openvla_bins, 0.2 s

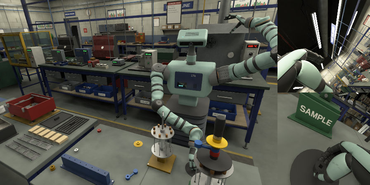R 342 447 941, 25 95 20, -66 32 -68, 20, tips 13 22 104, 20 54 105, 5 56 105. L 624 -465 1089, -51 21 83, 32 95 -5, 81, tips 13 10 103, 18 -89 104, 3 -90 105. Base. Camera 812, -4 -92 -39

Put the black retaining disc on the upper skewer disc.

128 128 128 128 128 128 17 128 128 128 128 128 128 128 128 128 128 128 128 128 128 128 255 128 128 128 128 128 128 128 128 128 128 128 128
